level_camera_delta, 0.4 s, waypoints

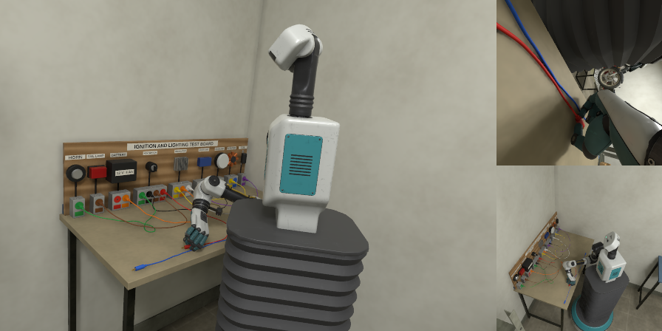R -147 555 1018, -49 80 -34, 57 0 -82, 3, tips 17 34 106, 18 59 107, 6 44 74, -10 40 66, -21 39 60. Base. Camera 555, 3 22 97, 99 -12 0

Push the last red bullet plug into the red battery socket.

R498499503501501500497t502510495i502490495m500500495r500500495l501501495 B500500500
